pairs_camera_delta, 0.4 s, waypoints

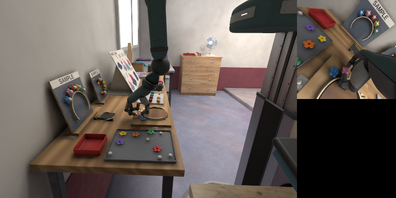R -44 75 707, 11 93 36, -99 8 10, 11, tips 17 28 106, 18 64 107, 6 43 70. Base. Camera 327, 1 -94 -34

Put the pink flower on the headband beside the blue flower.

position x=+0 y=+1 z=+0 grip=+5 thumb thumb_x=+0 thumb_y=-4 thumb_z=+1 index index_x=-1 index_y=+4 index_z=+0 middle middle_x=+0 middle_y=+0 middle_z=+0 | base forward=+0 left=+0 turn_left=+0.0
